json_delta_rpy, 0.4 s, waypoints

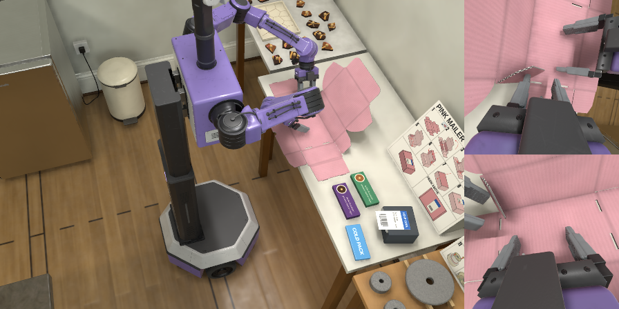R 460 25 21, 74 1 -68, 2 -100 0, 94. L 516 121 72, -7 -45 -89, -100 -1 9, 45. Base. Camera -203 -1156 1626, 16 56 -82, 96 -29 -1

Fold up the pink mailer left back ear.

{"right": {"position": {"x": 0.2, "y": -2.0, "z": -10.8}, "rotation": {"roll": -0.2, "pitch": 1.4, "yaw": -0.2}}, "left": {"position": {"x": 20.2, "y": -27.3, "z": -15.3}, "rotation": {"roll": -0.1, "pitch": 0.1, "yaw": -0.1}}, "base": {"forward": 0.1, "left": 0.0, "turn_left": 0.0}}
